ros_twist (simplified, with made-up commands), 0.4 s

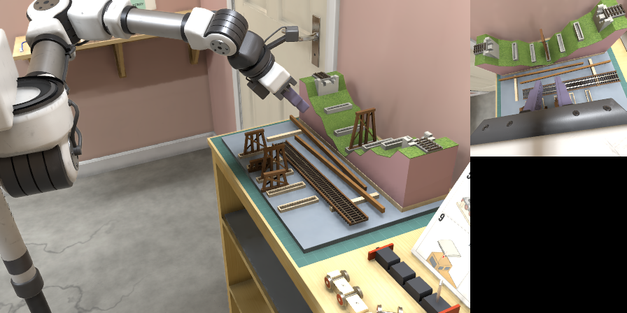R 736 116 181, 64 1 -76, 1 -100 -1, 25. Camera 343 -673 589, 26 82 -52, 94 -34 -7

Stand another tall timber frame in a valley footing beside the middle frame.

twist: {linear: {x: -0.124, y: -0.001, z: -0.101}, angular: {x: 0.00, y: 0.00, z: 0.00}}
gripper: {position: 0.025}
